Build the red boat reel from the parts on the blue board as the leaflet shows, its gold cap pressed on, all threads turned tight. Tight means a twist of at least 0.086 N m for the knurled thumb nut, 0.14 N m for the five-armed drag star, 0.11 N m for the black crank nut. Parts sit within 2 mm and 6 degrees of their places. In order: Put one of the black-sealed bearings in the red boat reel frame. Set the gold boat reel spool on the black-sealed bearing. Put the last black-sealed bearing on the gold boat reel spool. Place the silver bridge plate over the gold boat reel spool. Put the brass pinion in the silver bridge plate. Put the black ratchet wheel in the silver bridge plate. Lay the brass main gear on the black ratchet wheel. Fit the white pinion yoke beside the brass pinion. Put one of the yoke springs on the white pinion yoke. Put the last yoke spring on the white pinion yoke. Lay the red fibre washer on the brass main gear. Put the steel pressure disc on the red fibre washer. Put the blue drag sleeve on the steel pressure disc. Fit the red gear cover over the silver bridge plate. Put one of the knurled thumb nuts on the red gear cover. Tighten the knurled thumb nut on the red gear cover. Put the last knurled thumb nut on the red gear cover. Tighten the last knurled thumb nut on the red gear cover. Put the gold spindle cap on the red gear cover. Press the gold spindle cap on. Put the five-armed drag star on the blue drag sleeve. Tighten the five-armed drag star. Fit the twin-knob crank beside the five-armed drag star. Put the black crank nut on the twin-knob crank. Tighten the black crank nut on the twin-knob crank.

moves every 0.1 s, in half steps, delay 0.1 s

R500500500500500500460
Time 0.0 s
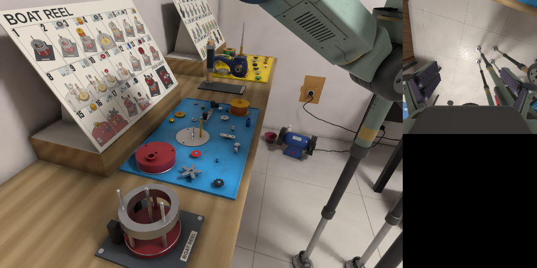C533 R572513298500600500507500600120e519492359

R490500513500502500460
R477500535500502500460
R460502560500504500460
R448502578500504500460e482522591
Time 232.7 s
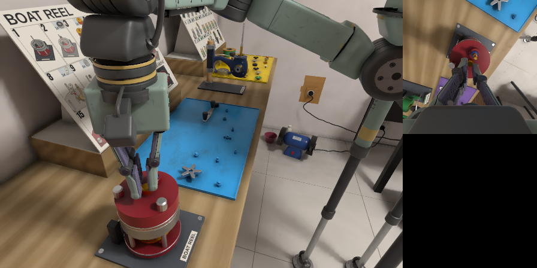C533 R478559315500600500599500511013e514505397

hold
R500502500
R500512500
R500522500500500500478
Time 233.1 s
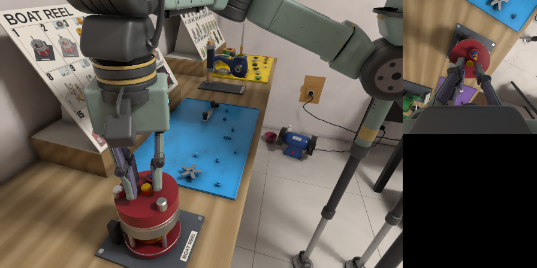C533 R478560315500600500599500511022e514505397

R500516500
R500506500
hold
hold
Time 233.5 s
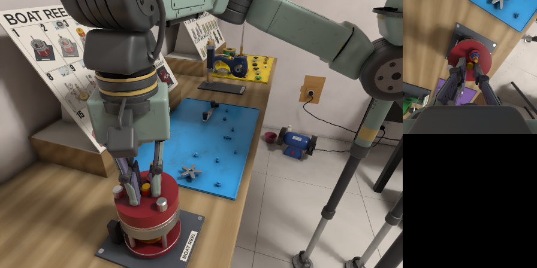C533 R478562315500600500599500511016e514506398

hold
hold
hold
hold
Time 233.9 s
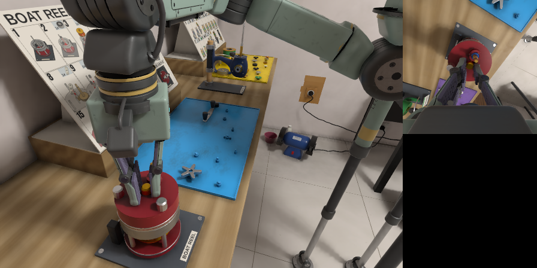C533 R478562315500600500599500511015e514506398

hold
R500498500
R500494500
hold
hold
R500496500
R500498500502500501510
R500498500502500501505
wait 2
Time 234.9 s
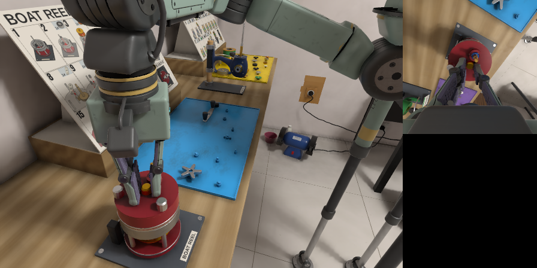C533 R478562315500600500599500511020e514506397

hold
R500502500
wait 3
R500474500
R501448503
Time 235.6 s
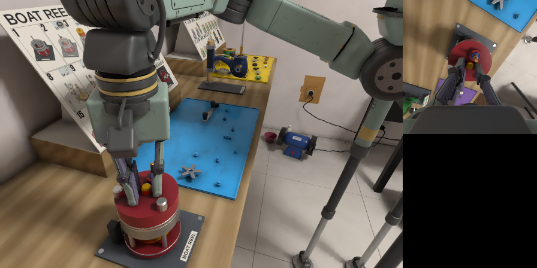C533 R478562315500600500599500511020e514505397

R503426506500496500500
R505424515500488500500
R515448539500468500500
R526482563500446500500
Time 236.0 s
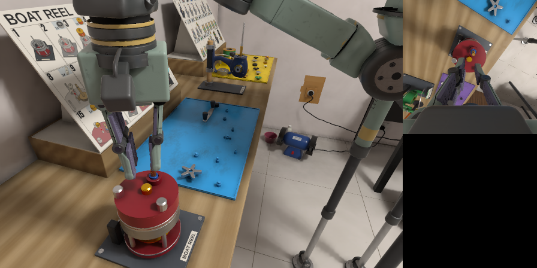C533 R479547317500600500598500518020e517500400

R529522577501436498500
R530548580501434498538
R528568572501440498500
R525576561500448500500
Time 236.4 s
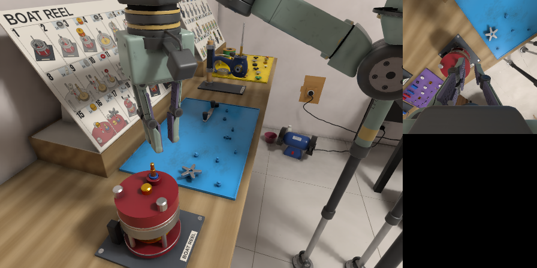C533 R484551331500600500583500556021e521505413

R522584557500450500500
R522584554501454498500
R522584554501456498500
R519576551501458498500
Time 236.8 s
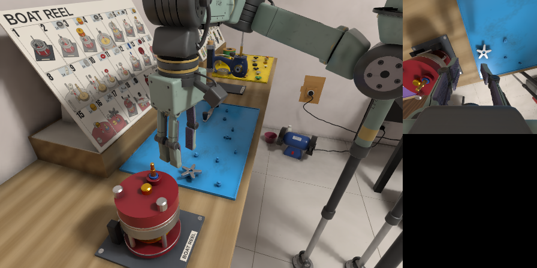C533 R489569344500600500556500583051e525518427

R516564540500466500500
R512546528500476500500
R505524515500488500500
hold
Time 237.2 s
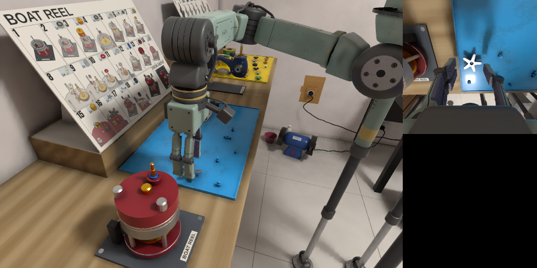C533 R493582353500600500533500594058e530526435

hold
R500498500
R500500500
R500510500
R499520502
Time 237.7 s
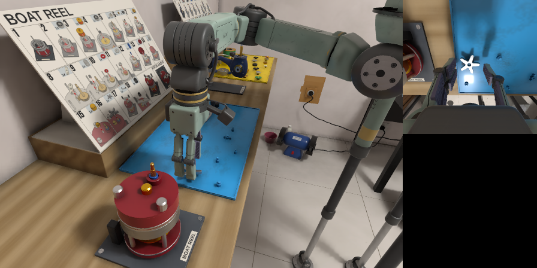C533 R493583354500600500532500595058e531527436

R499522502
R500518500
hold
R500502500
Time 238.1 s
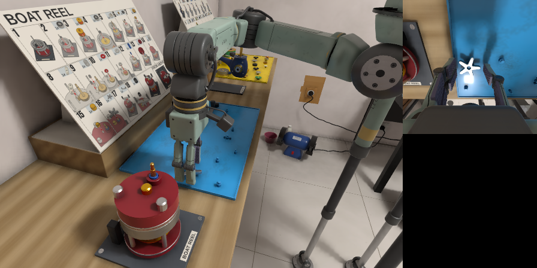C533 R493587354500600500532500595058e531529436

hold
hold
R500500500500500500460
R500500500500500500460
R500500500500500500460
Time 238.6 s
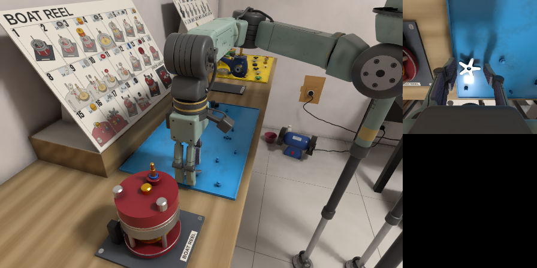C533 R493588354500600500532500595057e531529436

R500500500500500500460
R500500500500500500490
R500500500500500500490
R500500500500500500490
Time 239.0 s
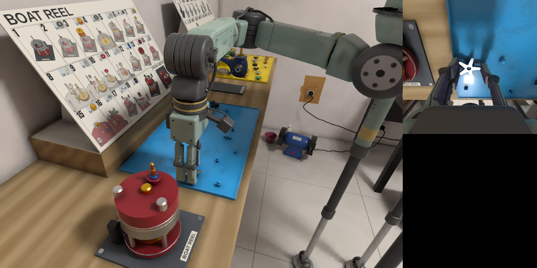C533 R493588354500600500532500595045e531529436

hold
hold
hold
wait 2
R498478499
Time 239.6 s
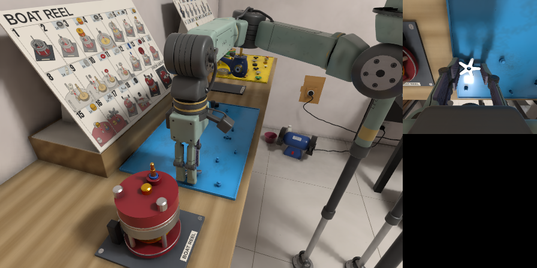C533 R493588354500600500532500595045e531529436

R498452496500498500500
R495432488500490500500
R491424479500482500500
R486422469501474498500
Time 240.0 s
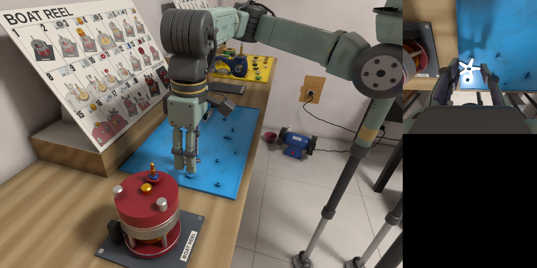C533 R492574351500600500525500597045e529523434

R481418457500466500500
R479422448500458500500
R477424445502452501500e472448440
R476428442502450501500e477440436
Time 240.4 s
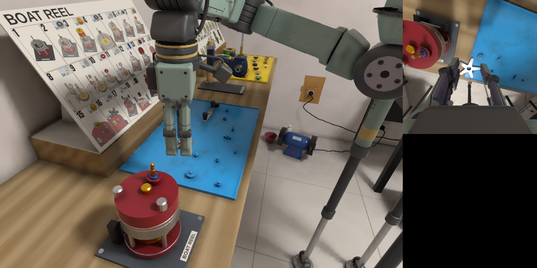C533 R488560343501600500500500600045e524517426

R473432438499448502500e476454433
R470460432499442502500
R468492428500440500500
R476516442500452500500
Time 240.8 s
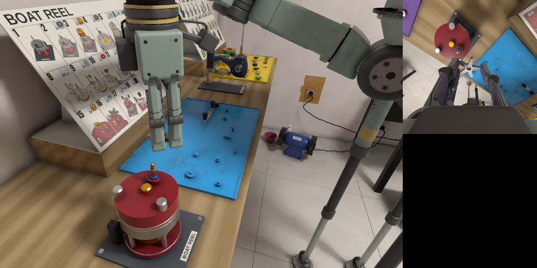C533 R482548329500600500460500592045e519508411

R487526467499472502500
R494518490499488502500
R497508498
hold
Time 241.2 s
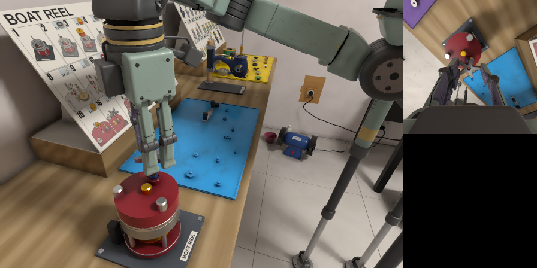C533 R479552322500600500444500583045e514511403

hold
R502504501
R502510501
R500514500
